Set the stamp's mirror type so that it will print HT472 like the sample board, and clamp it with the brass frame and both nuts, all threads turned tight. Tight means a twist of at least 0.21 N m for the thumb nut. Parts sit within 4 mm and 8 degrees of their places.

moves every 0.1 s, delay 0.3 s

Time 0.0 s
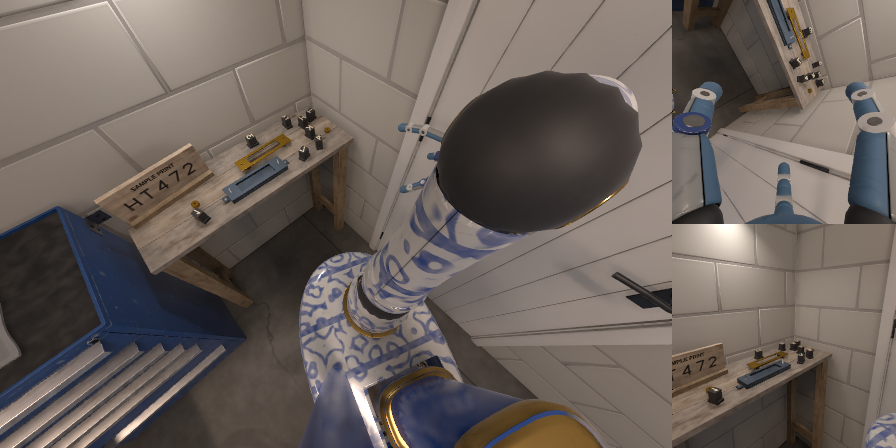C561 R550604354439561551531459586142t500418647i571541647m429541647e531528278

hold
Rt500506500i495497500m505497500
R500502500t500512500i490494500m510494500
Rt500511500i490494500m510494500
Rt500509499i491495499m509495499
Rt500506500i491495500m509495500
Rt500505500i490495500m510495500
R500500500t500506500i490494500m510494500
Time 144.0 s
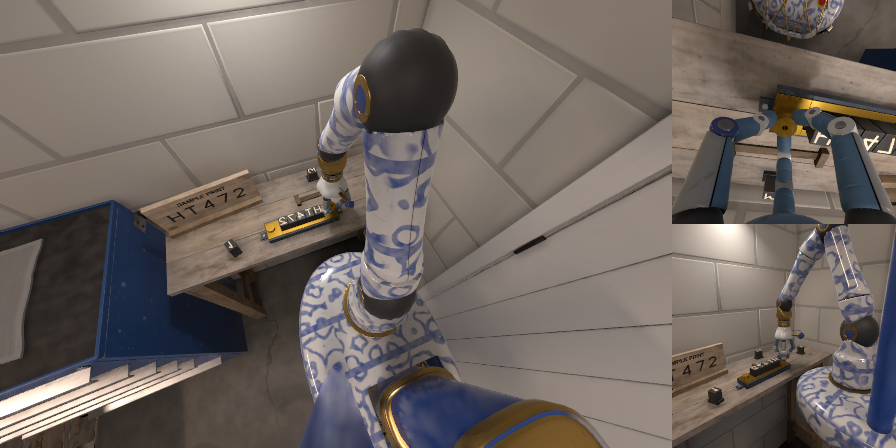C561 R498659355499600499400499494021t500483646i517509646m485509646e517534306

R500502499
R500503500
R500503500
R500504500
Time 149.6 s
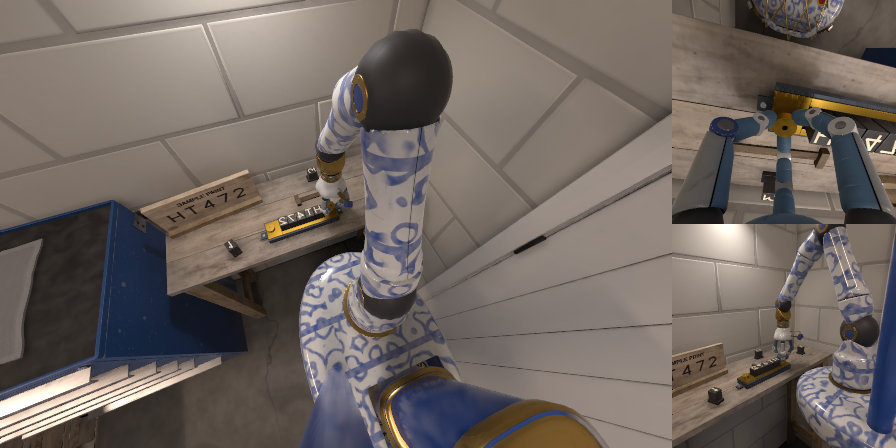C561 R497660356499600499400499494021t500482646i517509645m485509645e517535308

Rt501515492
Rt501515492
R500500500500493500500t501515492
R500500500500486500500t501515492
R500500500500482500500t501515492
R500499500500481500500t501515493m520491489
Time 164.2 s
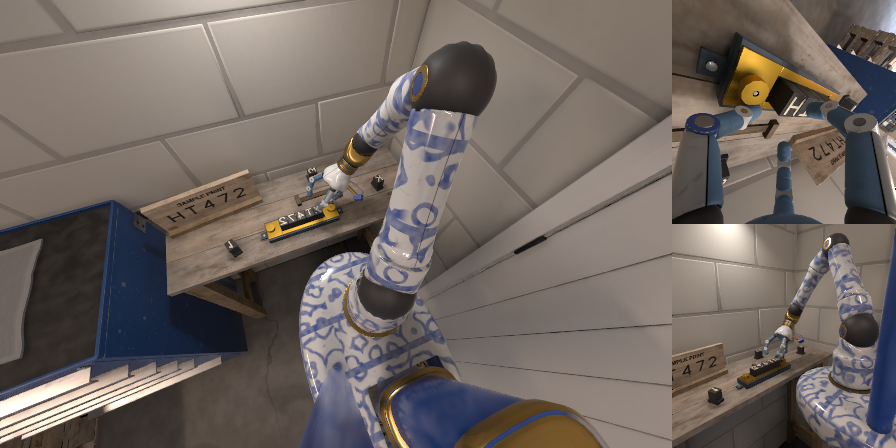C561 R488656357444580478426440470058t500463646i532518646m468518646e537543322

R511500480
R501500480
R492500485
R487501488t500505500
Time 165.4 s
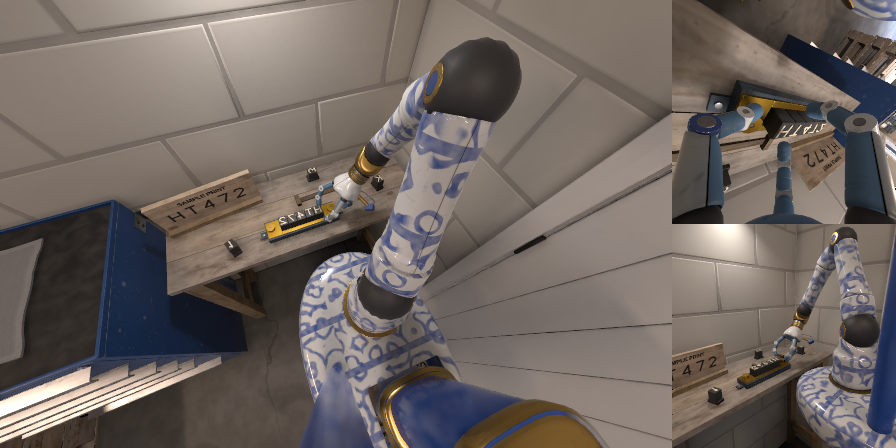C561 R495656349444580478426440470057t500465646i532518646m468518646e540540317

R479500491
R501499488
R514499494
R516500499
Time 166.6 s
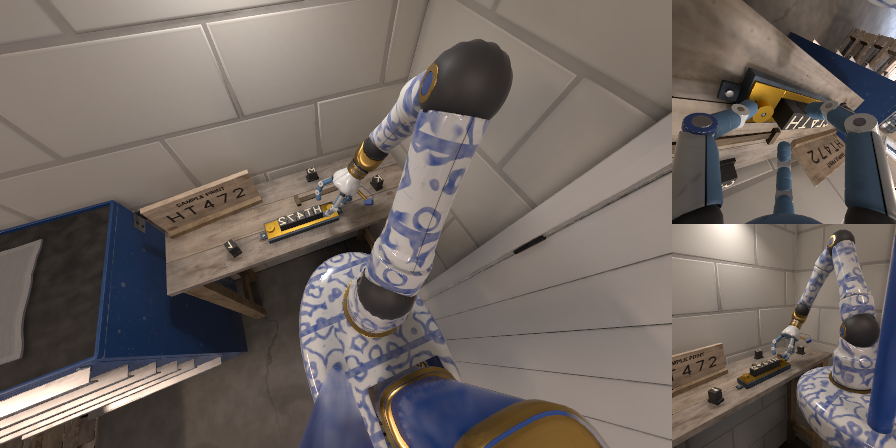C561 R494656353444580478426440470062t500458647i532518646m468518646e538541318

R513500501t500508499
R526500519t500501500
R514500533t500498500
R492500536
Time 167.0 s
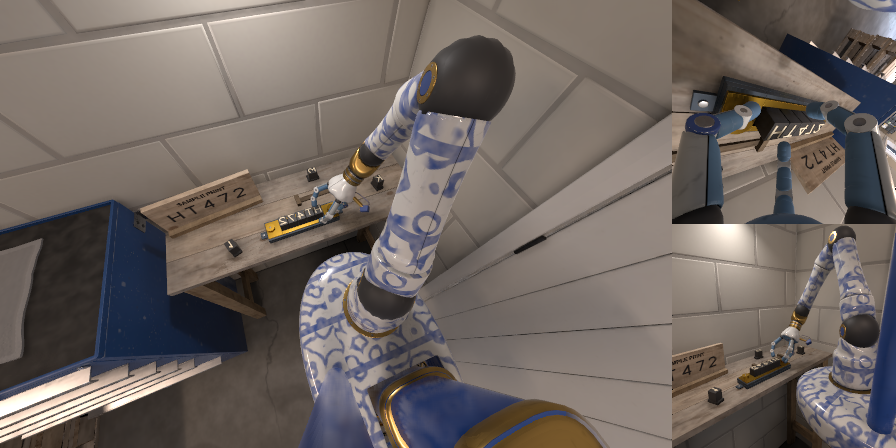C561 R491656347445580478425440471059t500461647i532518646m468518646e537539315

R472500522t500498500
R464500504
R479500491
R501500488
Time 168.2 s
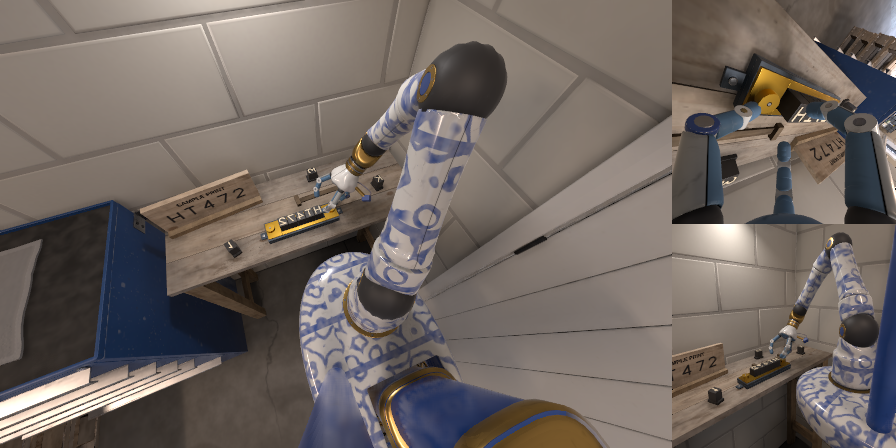C561 R494656356444580478426440469060t500460647i532518646m468518646e539542320

R488501485t500508499
R494501486t500510499
R513500501t500507499
R526499519t500501500
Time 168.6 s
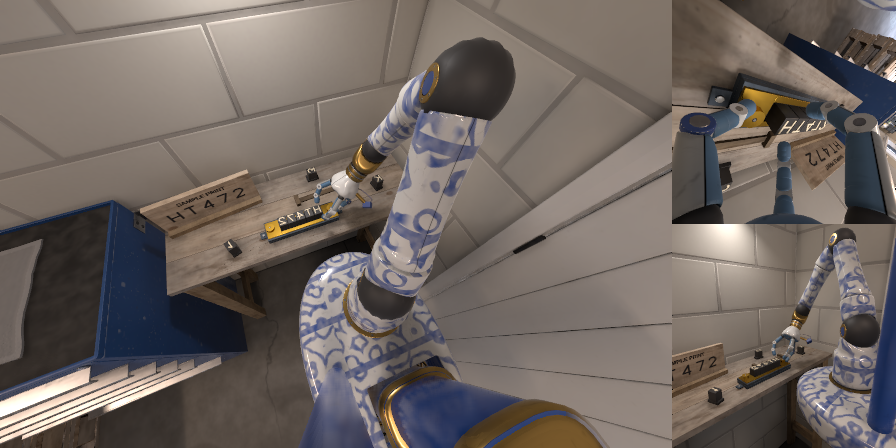C561 R493656351445580478425440470063t500456647i532518646m468518646e538540317

R514499533t500498500
R494498537
R490498526
hold
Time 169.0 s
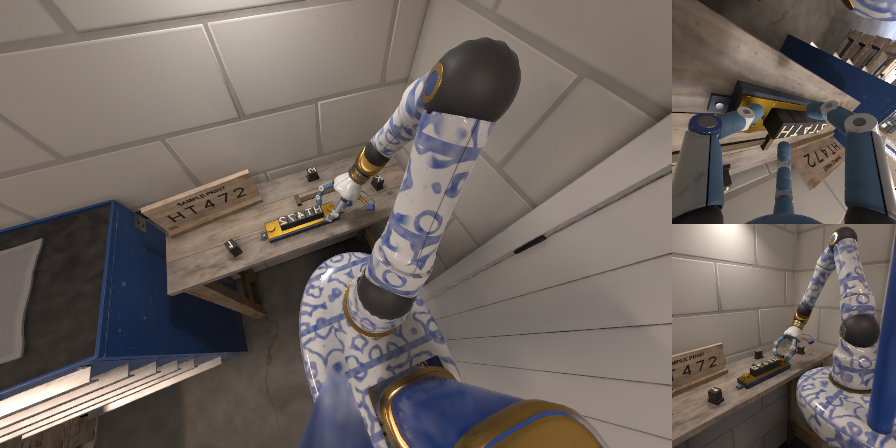C561 R497656350444580478426440471057t500465646i532518646m468518646e540540317

hold
hold
R499500500
hold
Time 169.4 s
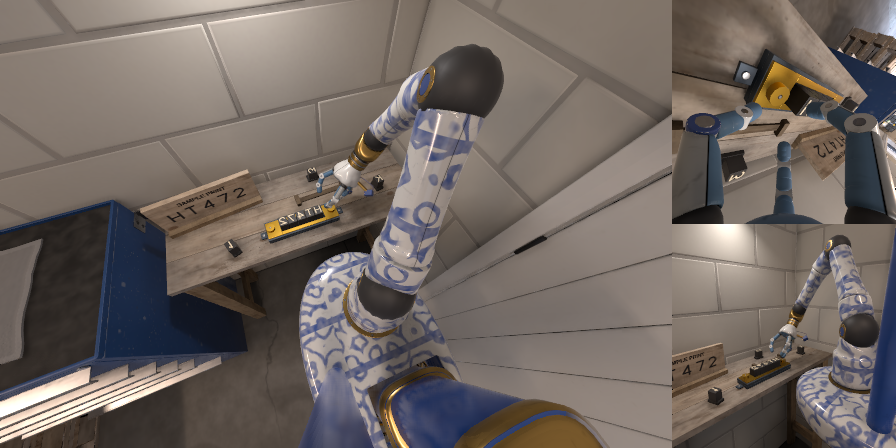C561 R495655361444580477426440470058t500463646i532518646m468518646e540544323

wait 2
R489501500
R480503499501500500500
R485503492
R499501486
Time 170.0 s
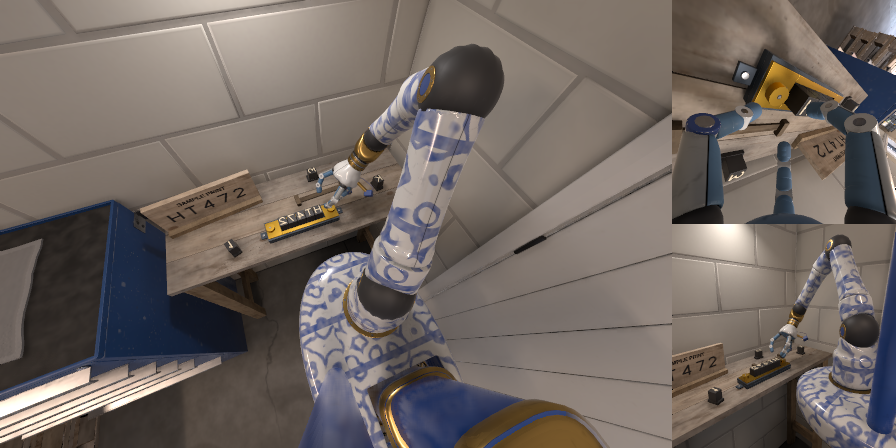C561 R495655361444580477426440470058t500463646i532518646m468518646e540544322

R508499488
R511499493
R511499491
R509500489t500501500
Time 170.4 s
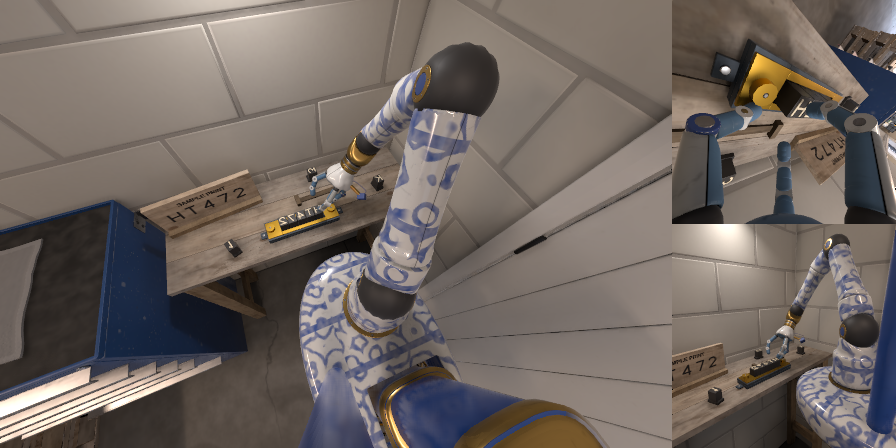C561 R490656358444580478426440470058t500463646i532518646m468518646e538543322

R504500487t500503500
R500500487
R496500487t500505500
R493501488t500506500
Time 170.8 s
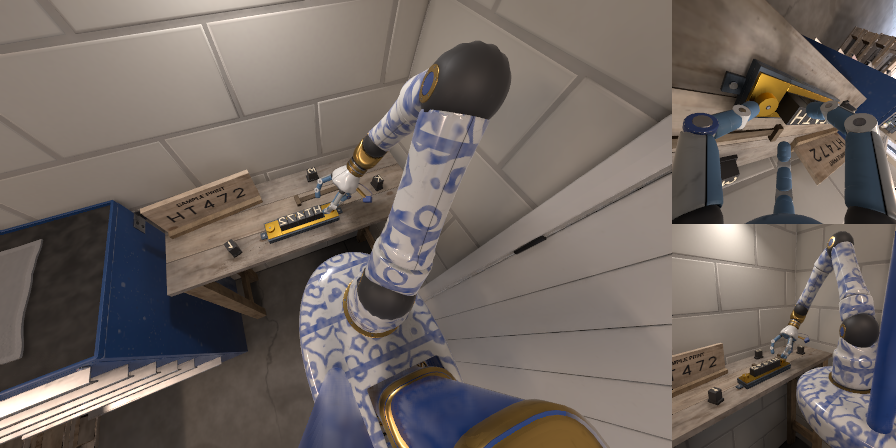C561 R494656355444580479426440469060t500460647i532518646m468518646e540542319

R497500486t500507499
R504500487t500508499
R513500503
R516500521t500499500
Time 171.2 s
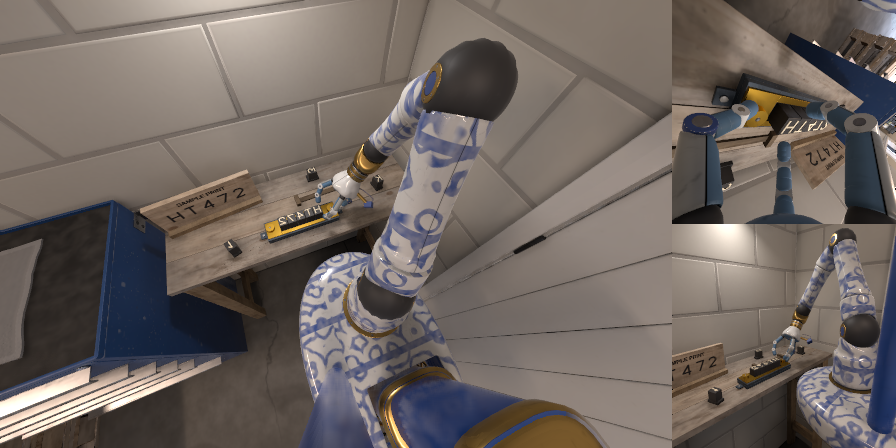C561 R494656351445580478425441470061t500458647i532518646m468518646e539540317

R504499533t500497500
R490497533
R489497521
hold
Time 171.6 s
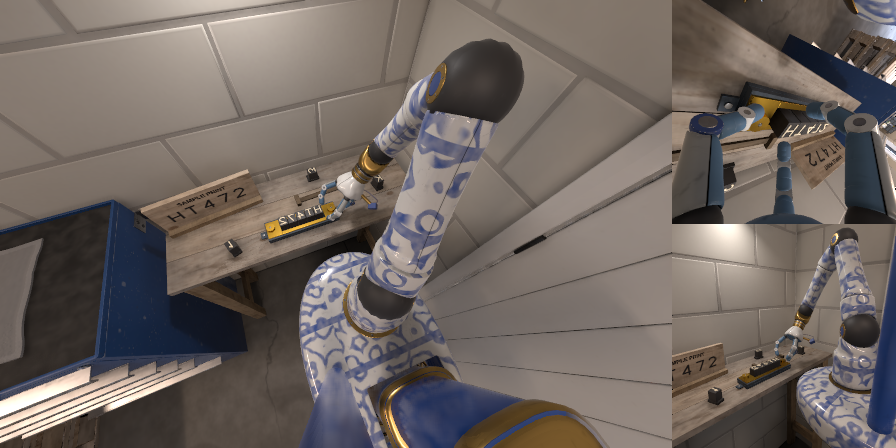C561 R497656350444580478426440470056t500466646i532518646m468518646e541541317

hold
hold
hold
R499501499
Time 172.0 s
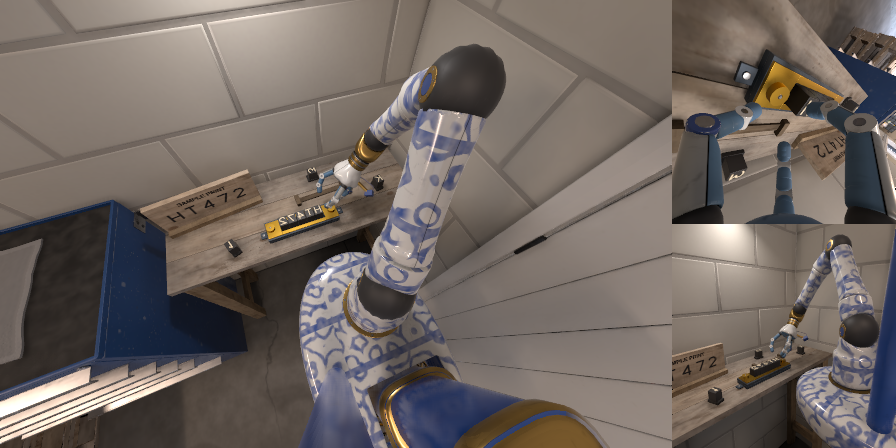C561 R495655361444580477426440470058t500463646i532518646m468518646e540544322

R499502497
R498503496
R498502495
R497501495
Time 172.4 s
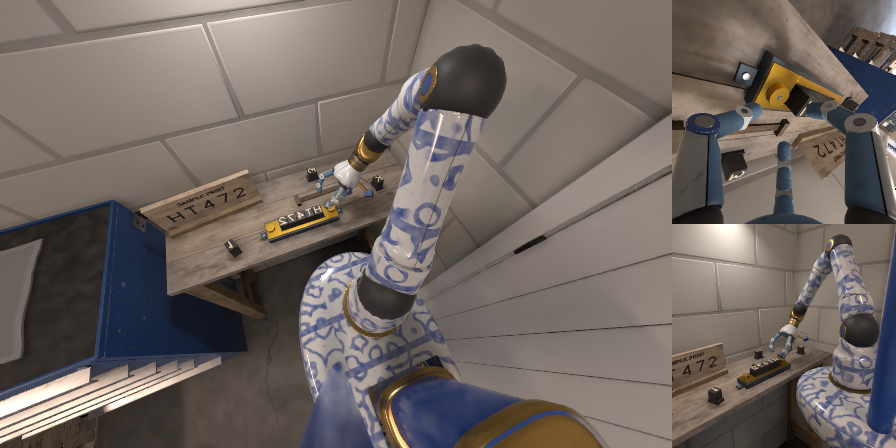C561 R495656360444580478426440470058t500463646i532518646m468518646e540544322

R497500495
R497499495
R499499494
R500500494
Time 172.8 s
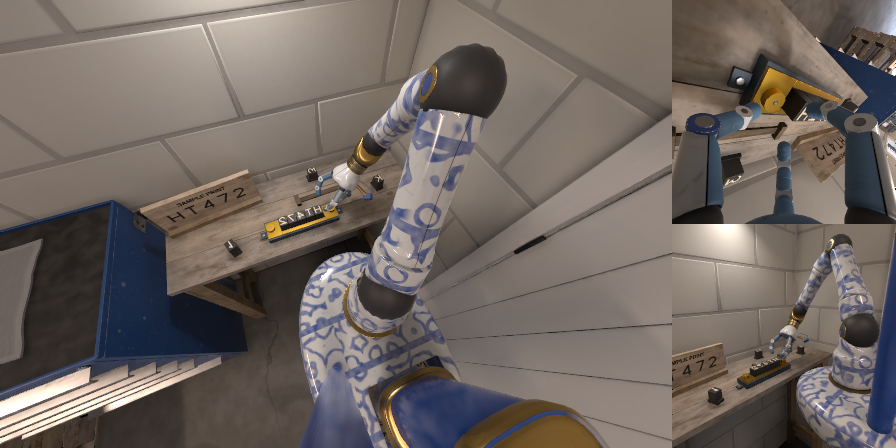C561 R494656358444580478426440470058t500463646i532518646m468518646e540543322

R501500494
R501500493
R501500492
R501500492t500503500
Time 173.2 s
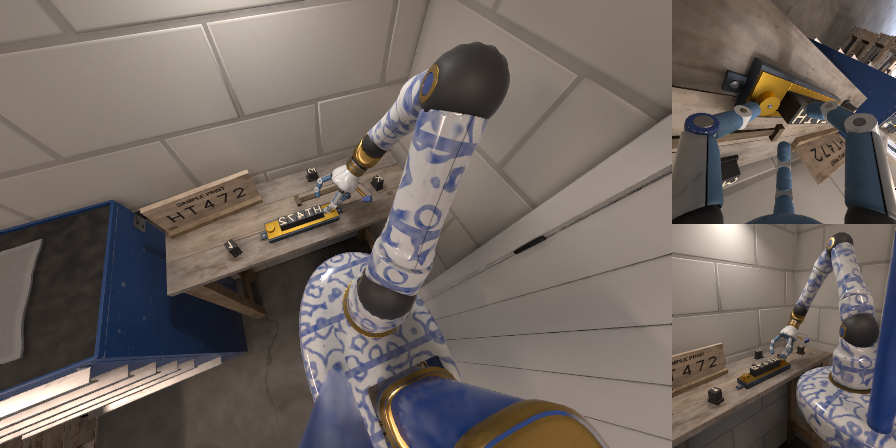C561 R494656356444580478426440470059t500461646i532518646m468518646e540543320

R500500492t500504500
R498500492t500505500
R497500493t500506500
R496501493t500507499
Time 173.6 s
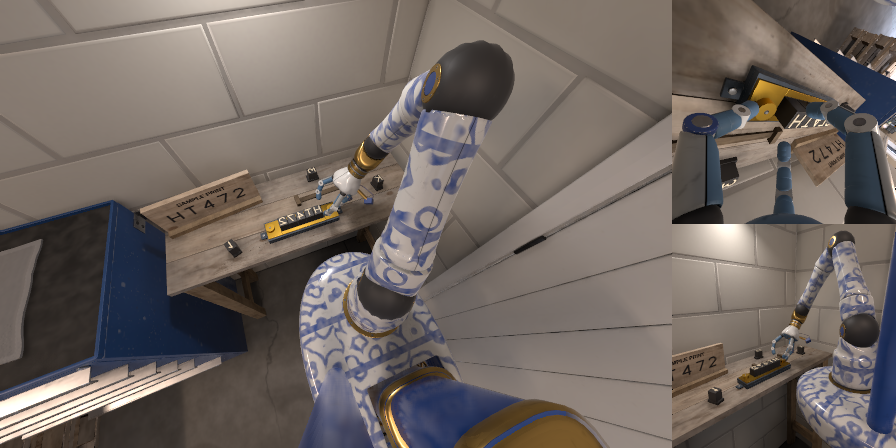C561 R495656354445580478426440469061t500459647i532518646m468518646e540542319

R495501493t500509499e495499500
R493500493t500510499
R491500494
R490501496499500501500t500512498
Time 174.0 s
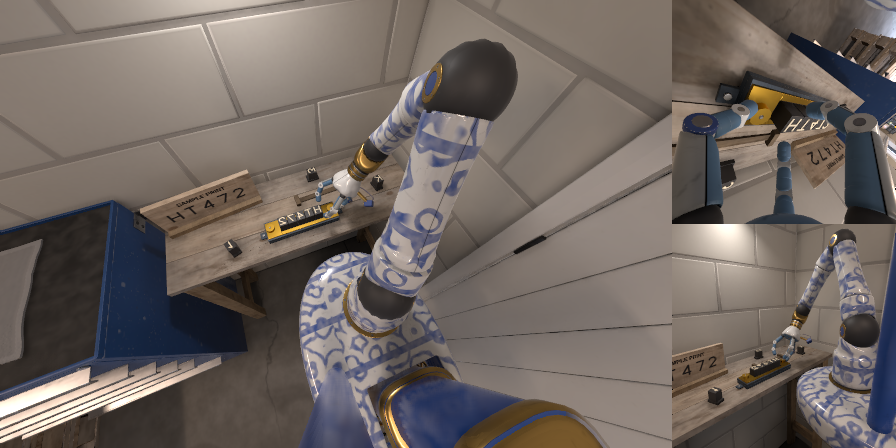C561 R494656352445581479425441470062t500458647i532518646m468518646e539541317

R489501496t500514498
R489501496t500516497
R490501495t500518497
R491501494t500520497
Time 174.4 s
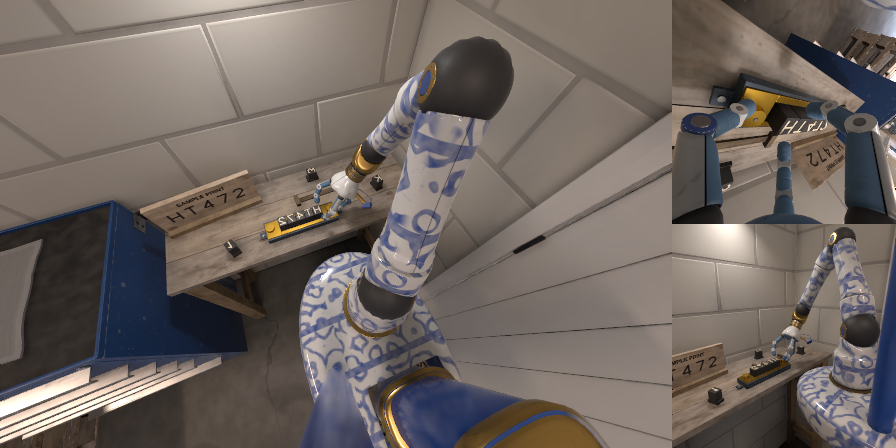C561 R493656351445581479425441470063t500456648i532518646m468518646e537540317

R492501493t500521496
R496501496t500509498
R500500498t500493501
Rt500489502
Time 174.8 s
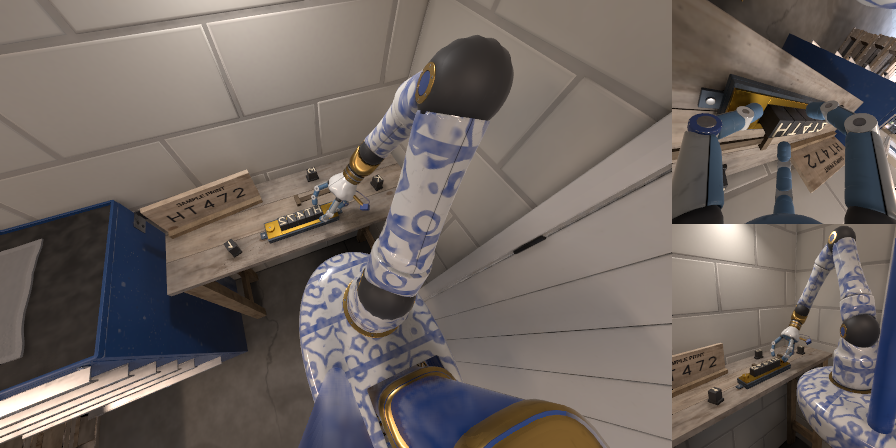C561 R491656349445581478425441471054t500470645i532518646m468518646e537539316

Rt500491502
Rt500495501
hold
Rt500502500i498499500m502499500
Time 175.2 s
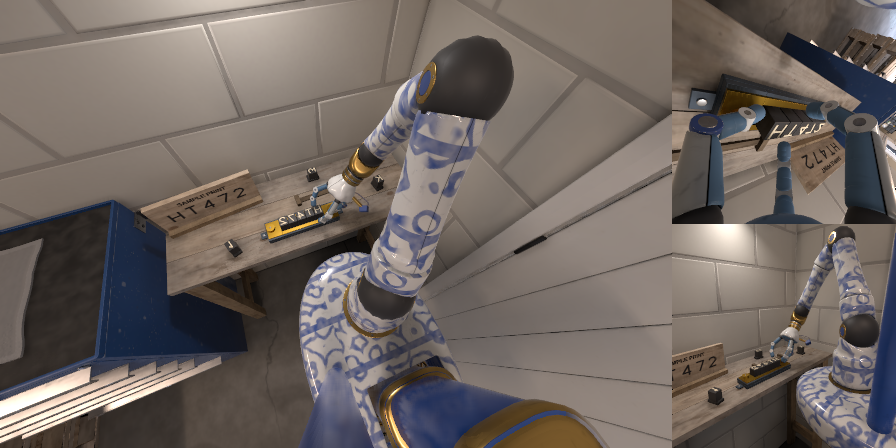C561 R491656348444580478426440470057t500466646i532518646m468518646e537539316

R500498499t500508500i493497500m507496500
R501494498t500511500i490495500m510494500
R501489499t500502499i496498499m504498499
R503486502t500509497i488493496m512493496
R509489510t500503500i498499500m502499500
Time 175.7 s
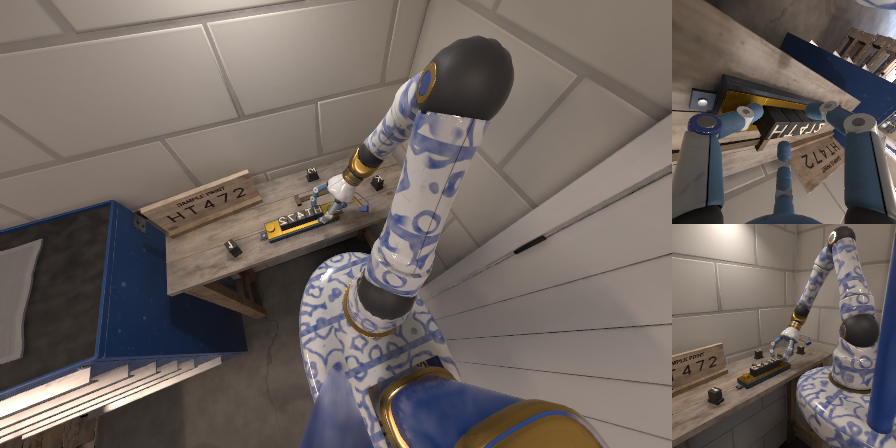C561 R491656348444580478426440470053t500466646i530517646m470517646e537539316

R515493518t500504500i496497499m505497499
R516497521502498497500t500509497i489493495m512493495
R512500517505496493500t500499501i500500501m500500501
R505504509509494486500t500505499i494497499m506497499
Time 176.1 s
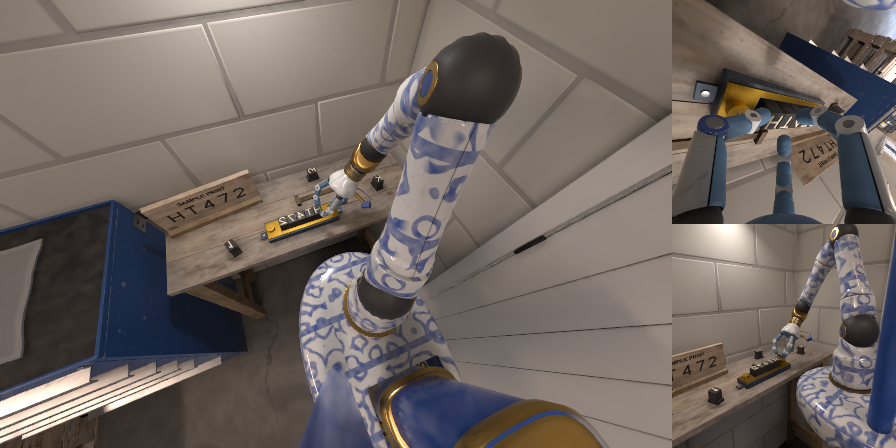C561 R493651349444580478426440470031t500476645i520512644m480511644e537538313

R500507503513492480500t500494503i507504504m492505504
R497509499515489476500
R496509498514488475500
R496510499512490477500i503502501
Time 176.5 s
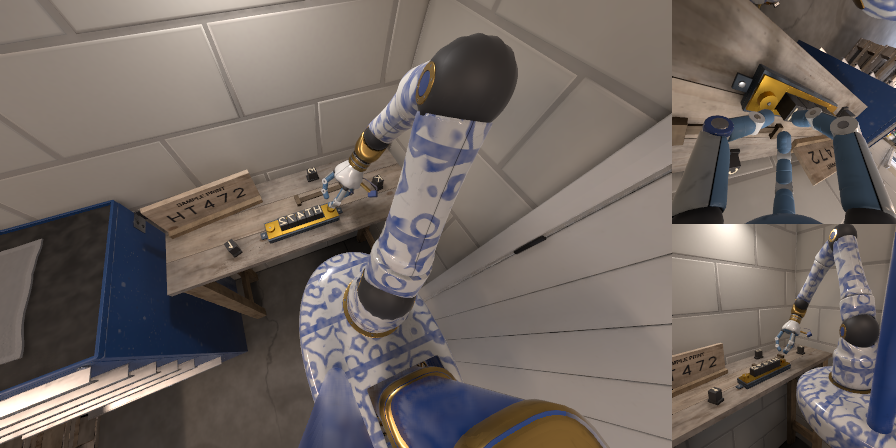C561 R498652356454587481422450463023t500478645i517509644m484509644e535537313

R496511499510491480500
R498512499506494487500
R499513500503497494500
R500512500
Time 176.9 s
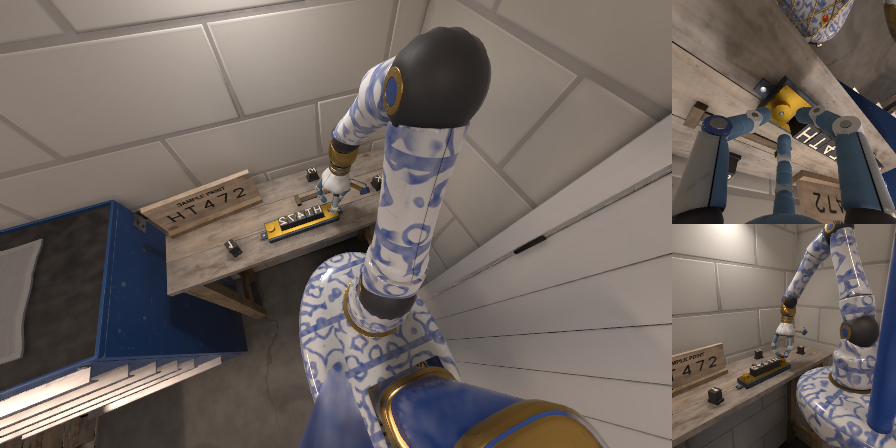C561 R498656356488599494418487444034t500475647i521512646m479513647e524534307

R500509499
hold
hold
R500500500
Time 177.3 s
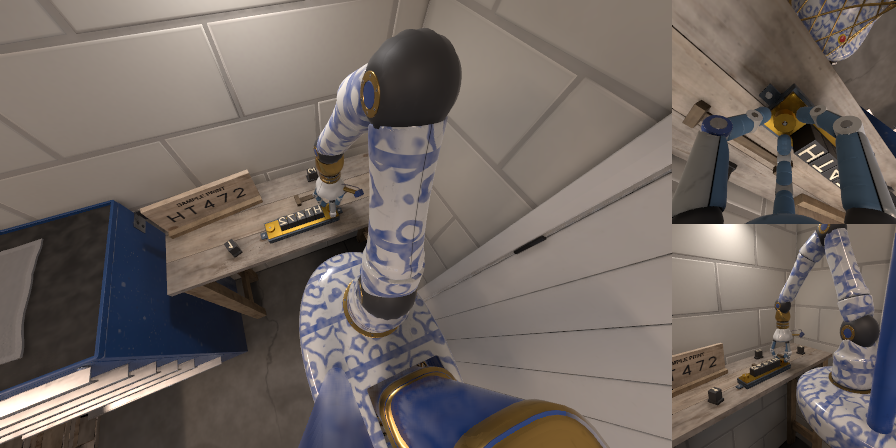C561 R497661356500600500421500439035t500474647i522513646m478513647e519535309

hold
Rt500503500i498499500m502498500
Rt500509500i493496500m507496500
Rt500513500i490494500m510494500
Rt500503499i496498499m504498499
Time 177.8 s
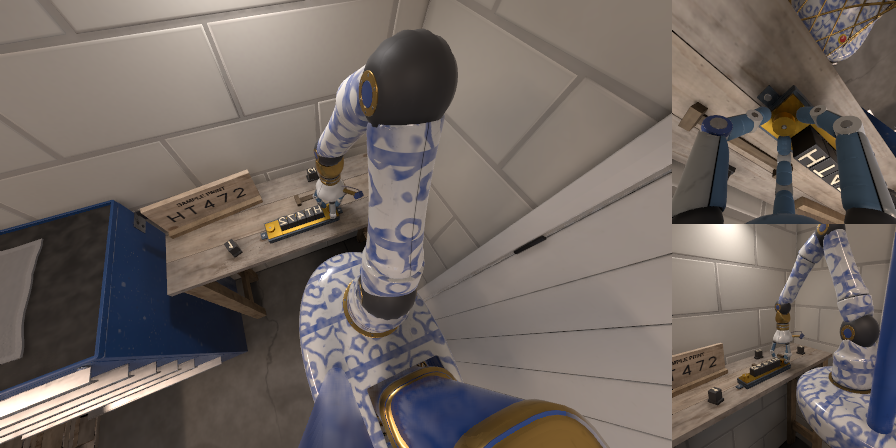C561 R497662356500600500421500439035t500474647i522513646m478513647e519536310

Rt500510494i487492492m514492492
Rt500520487i475486482m526485481
Rt500526484i469483476m531482475
Ri470484478
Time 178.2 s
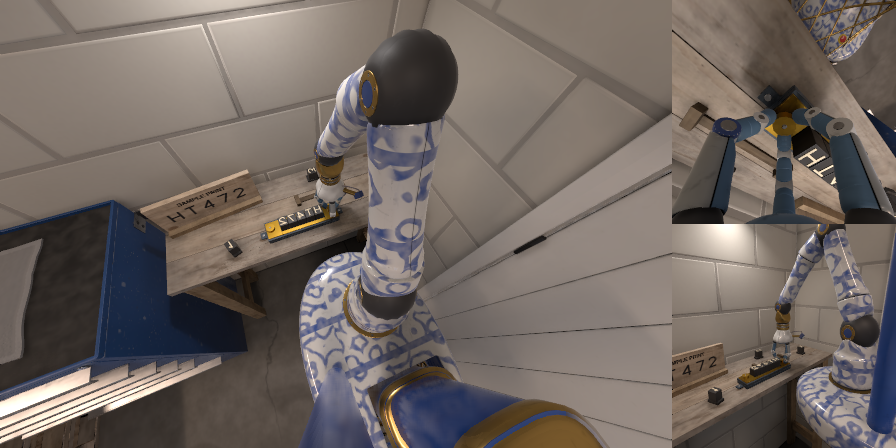C561 R497662356500600500421500439024t500481647i517510647m483510647e519536310

R500499500500501500500
R500498500500505500500t500524486m530482477
R500498500500510500500
R500499500500513500500
R500499500500513500500
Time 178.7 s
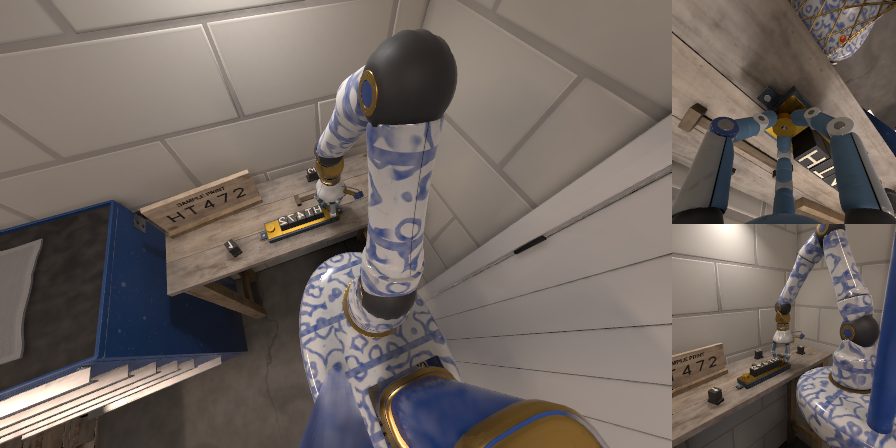C561 R497663356500600500421500439020t500483645i516508645m484509646e519536310

R500498500500513500500
R500498500500514500500i468488478m527479477
R500499500500514500500
R500498500500513500500i466491478m526476477
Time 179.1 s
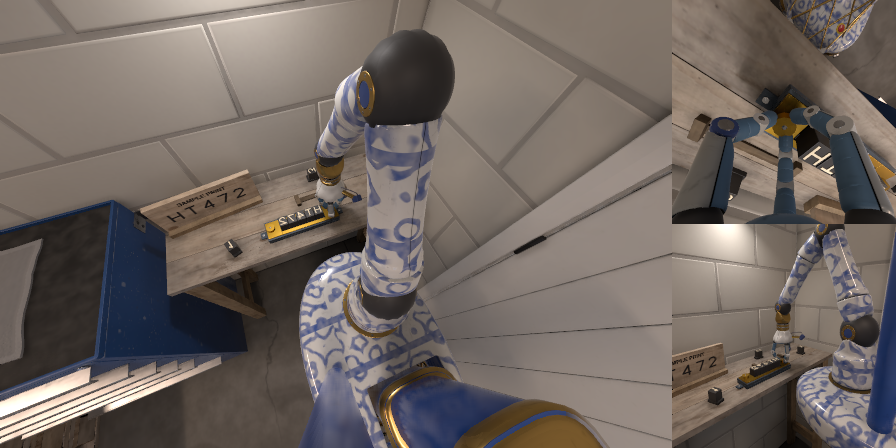C561 R497663356500600500413500451020t500483645i517506645m486511646e518536310

R500498499500513500500
R500498499500513500500i465493478m524474477
R500498500500514500500
R500498500500513500500i465495478m524473477
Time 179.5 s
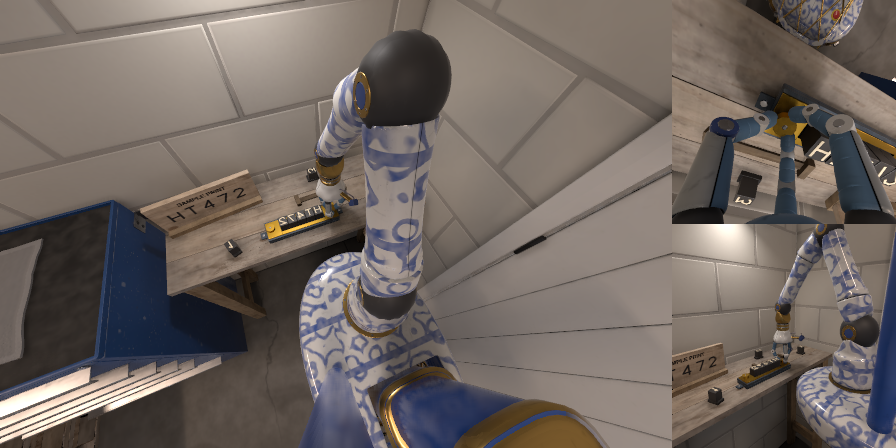C561 R497663356500600500404500470020t500483645i518504645m488513645e518536310

R500498500500508500500
Ri464496478m523472477
hold
R500498500500501500500t501523486i464497478m523471476
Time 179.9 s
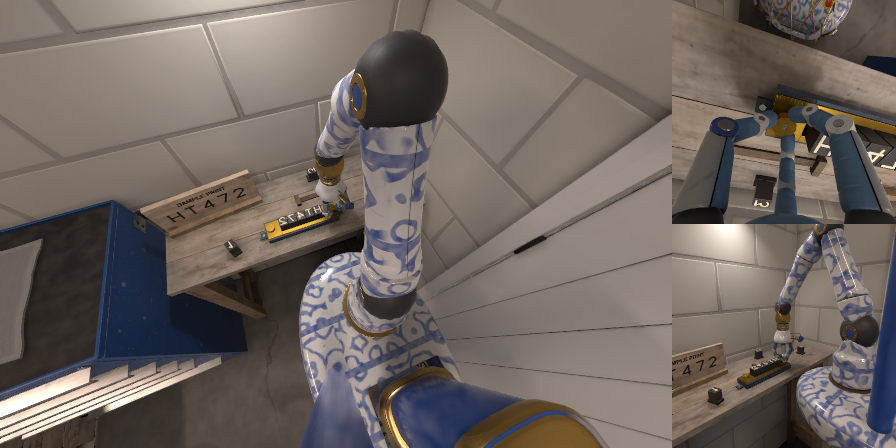C561 R497663356500600500401500487020t500483645i518504645m487513645e517536309

hold
Rt501523486i463498478m522470476
hold
hold
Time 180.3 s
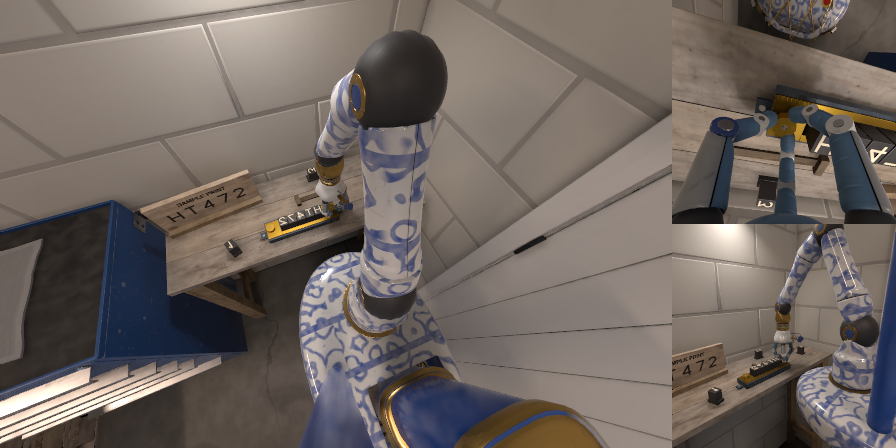C561 R497663356500600500400500491020t500483645i518504645m487513645e517536309

R500498500500500500500t500512494i481494490m514483489
R500499500500498500500t500501500i500499500m501500500
R500499500500492500500t500499500i501500500m500501500
R500499500500485500500t500499500i501501500m499501500
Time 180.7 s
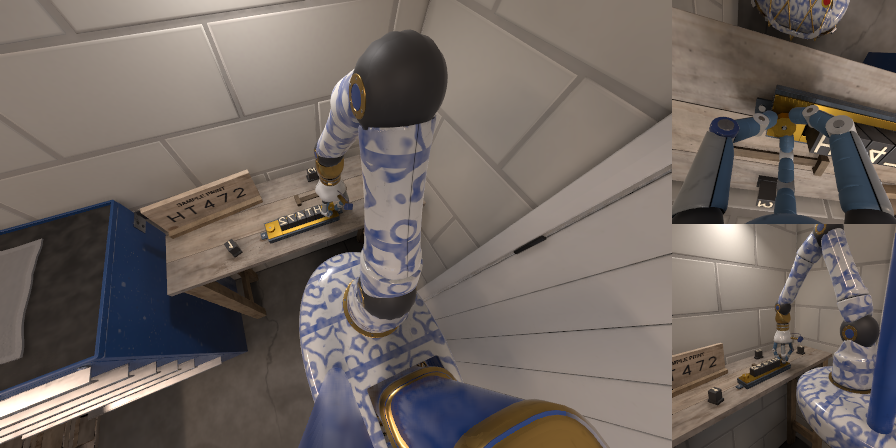C561 R497663356500600500400500490020t500483645i517505645m486512645e517536309

R500499500500482500500t500499499i501501499m499500499
R500500500500482500500t500498499i501501499m498501499
R500500500500482500500t500497500i503502500m497502500
R500500500500481500500t500497500m498501500
